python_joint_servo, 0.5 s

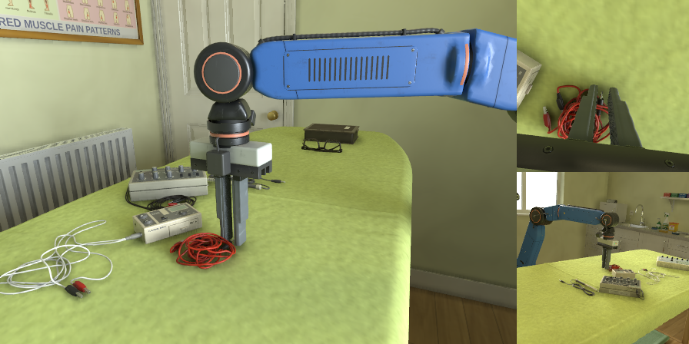R joints 27 15 76 0 89 -67, 877 -380 18, 0 1 -100, -64 76 1, 16. Camera 1036 144 306, -35 -89 -30, -93 37 -1
arm.servo_j([0.474, 0.262, 1.332, 0.008, 1.550, -1.175])
arm.gripper.move(0.016)

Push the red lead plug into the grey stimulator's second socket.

arm.servo_j([0.472, 0.263, 1.335, 0.008, 1.546, -1.173])
